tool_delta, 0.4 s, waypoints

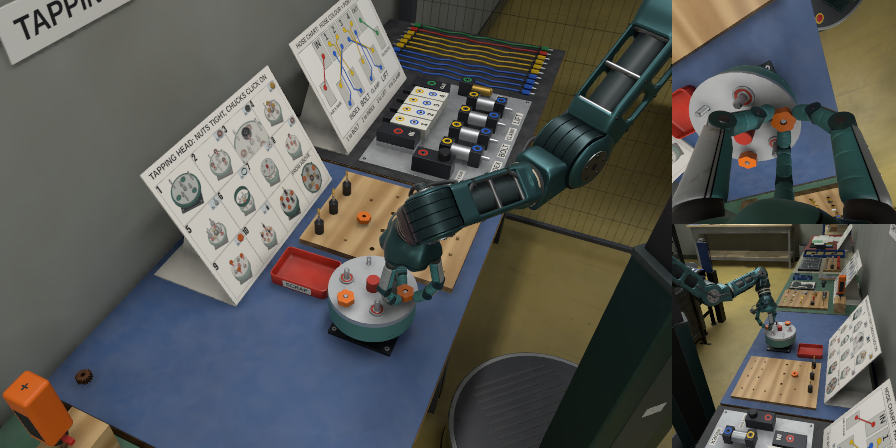R 112 748 644, 0 100 -1, 17 -1 -98, 25, tips 0 -21 152, 18 10 152, -18 10 152. Base. Camera 846, 0 68 73, 100 1 0

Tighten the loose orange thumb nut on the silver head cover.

R500501500500500419506t500497500i503502500m497502500 B500500500
